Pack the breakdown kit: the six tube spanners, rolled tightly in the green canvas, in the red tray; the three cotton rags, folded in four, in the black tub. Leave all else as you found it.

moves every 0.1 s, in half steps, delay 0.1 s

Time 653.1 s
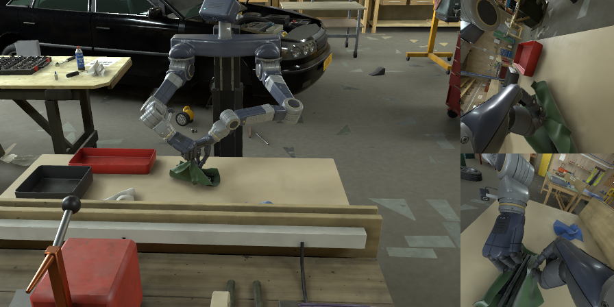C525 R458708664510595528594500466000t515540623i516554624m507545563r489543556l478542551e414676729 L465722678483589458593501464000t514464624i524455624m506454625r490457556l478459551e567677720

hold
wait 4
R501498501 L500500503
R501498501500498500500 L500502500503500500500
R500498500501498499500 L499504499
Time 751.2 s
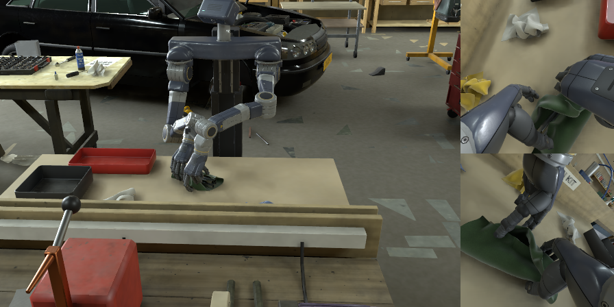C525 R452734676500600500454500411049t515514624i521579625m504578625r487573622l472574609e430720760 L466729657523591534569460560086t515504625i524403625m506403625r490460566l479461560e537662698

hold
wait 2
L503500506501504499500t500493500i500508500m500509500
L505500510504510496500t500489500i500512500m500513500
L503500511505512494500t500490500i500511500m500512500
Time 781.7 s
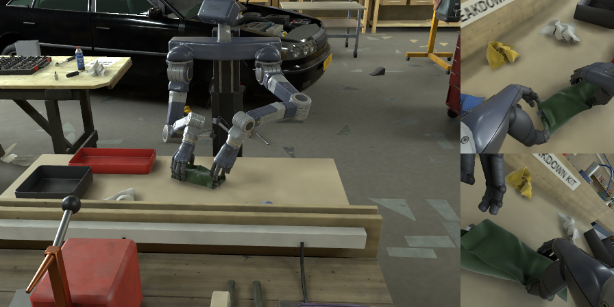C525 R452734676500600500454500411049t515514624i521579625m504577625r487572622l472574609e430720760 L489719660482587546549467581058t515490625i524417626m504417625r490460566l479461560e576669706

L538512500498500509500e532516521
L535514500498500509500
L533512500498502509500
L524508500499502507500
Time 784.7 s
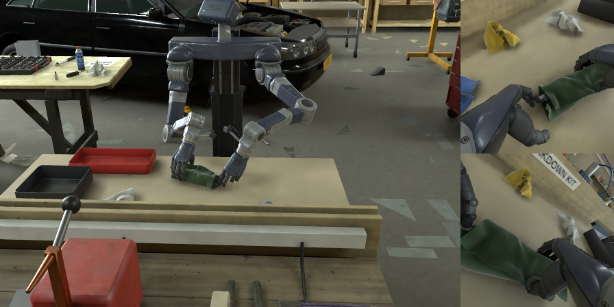C525 R452734676500600500454500411049t515514624i521579625m504577625r487572622l472574609e430720760 L495729665478583552548463580057t515490625i523417626m504417625r490460566l479461560e579674709

L489500509
L489500509
L489500509
L490500507501500499500
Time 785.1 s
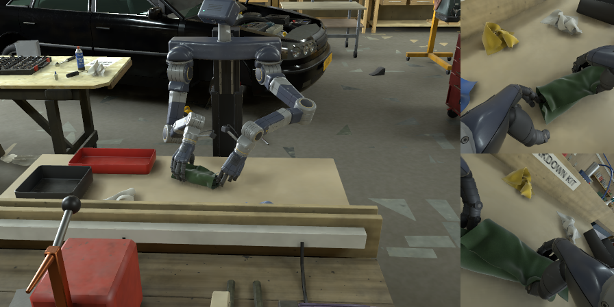C525 R452734676500600500454500411050t515514624i521578625m503579625r487572622l472574609e430720760 L492729666478583552548463580057t515490625i523417626m504417625r490460566l479461560e579674709

L492498506
L494498503
hold
hold
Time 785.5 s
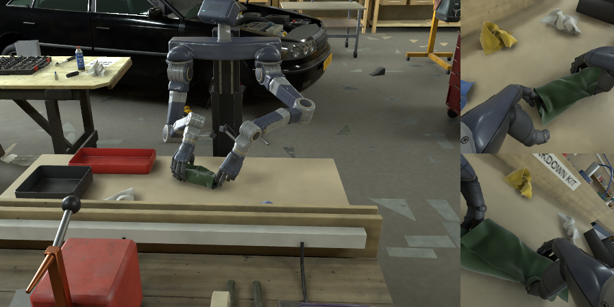C525 R452734676500600500454500411050t515513624i521578625m504578625r487572622l472574609e430720760 L491729666478582552547462579058t515490625i523417626m504417625r490460566l479461560e578674708

hold
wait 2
L506500503
L510498504
L513498504497502500500
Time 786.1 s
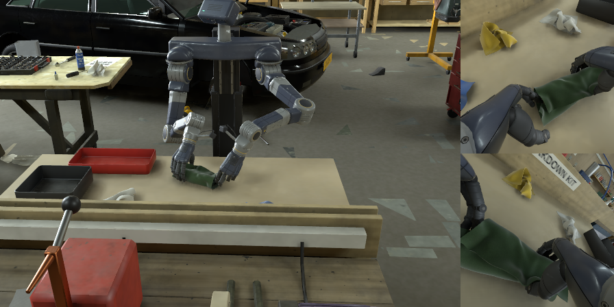C525 R452734676500600500454500411049t515514624i521578625m504578625r487572622l472574609e430720760 L492729666478582552548462579058t515490625i524417626m504417625r490460566l479461560e579674709

L516498504
L516500509
L512498514
L509498517
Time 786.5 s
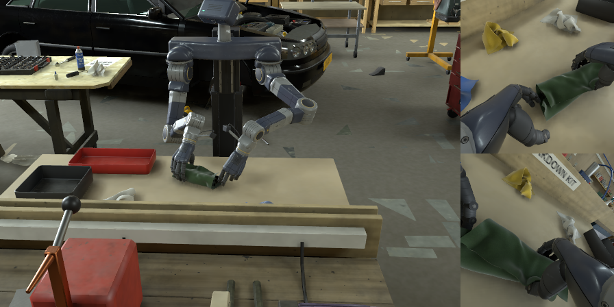C525 R452734676500600500454500411049t515514624i521578625m504578625r487572622l472574609e430720760 L495729668479583552548463579058t515490625i524417626m504417625r490460566l479461560e582674711

L508498515
L505498513
L503500508
hold
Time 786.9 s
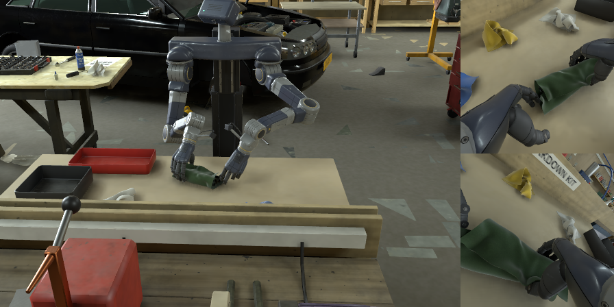C525 R452734676500600500454500411049t515514624i521578625m504578625r487572622l472574609e430720760 L497729670479583552548463579058t515490625i524417626m504417625r490460566l479461560e584675712

hold
hold
L497498503
L496498504
L493498505
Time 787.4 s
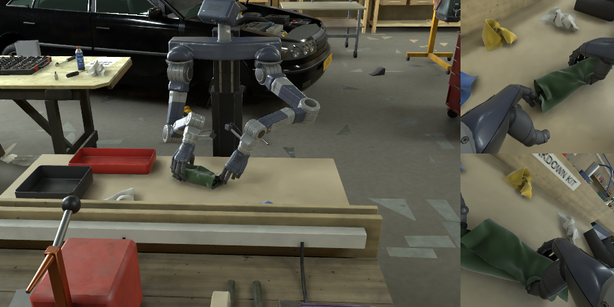C525 R452734676500600500454500411049t515514624i521578625m504578625r487572622l472574609e430720760 L496729671479583552548463579058t515490625i524417626m504417625r490460566l479461560e583675712

L490498505e495492493
L489498506501500501500
L489498506
L489498506
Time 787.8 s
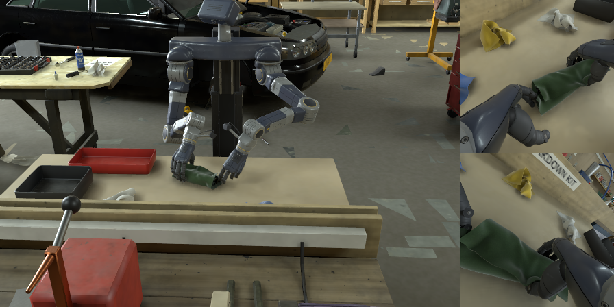C525 R452734676500600500454500411049t515514624i521578625m504578625r487572622l472574609e430720760 L494729671478583552548463579058t515490625i524417626m504417625r490460566l479461560e583674711

L489498506
L492498506
L493498505
hold
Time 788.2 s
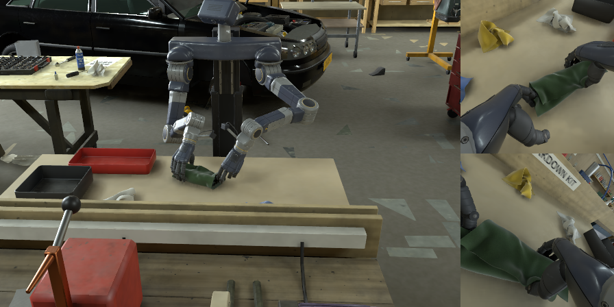C525 R452734676500600500454500411049t515514624i521578625m504578625r487572622l472574609e430720760 L492729672478582552548463579058t515490625i524417626m504417625r490460566l479461560e582674711

hold
hold
L506496500503496500500
L511492500507494501500
L514490499507492504500
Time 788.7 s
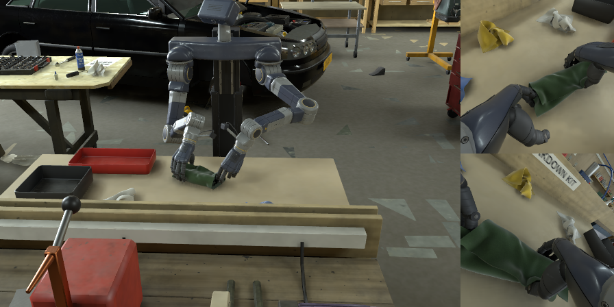C525 R452734676500600500454500411049t515514624i521578625m504578625r487572622l472574609e430720760 L493728672477582553547461579058t515490625i524417626m504417625r490460566l479461560e582674711

L513492501506492503500
L508494500504496501500
L503496500
hold
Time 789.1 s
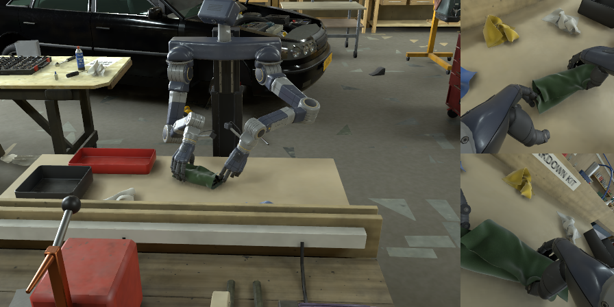C525 R452734676500600500454500411049t515514624i521578625m504578625r487572622l472574609e430720760 L495727671474579555544459580058t515490625i524417626m504417625r490460566l479461560e583675712

hold
Li499499500m500501500
Lt500505501i498493501m500511497
Lt500513500i495485500m500526482
Lt500519499i494482499m502536460
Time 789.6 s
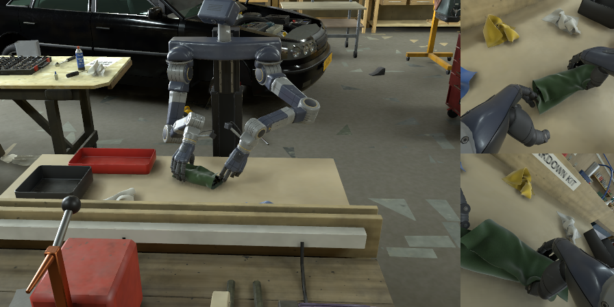C525 R452734676500600500454500411049t515514624i521578625m504578625r487572622l472574609e430720760 L495727672474579556545459580060t515493625i522412627m504425623r490460566l479461560e583675712

Lt501517498i494487498m502525457
Li496492498m502511471
Lt500504499
Lm500501496
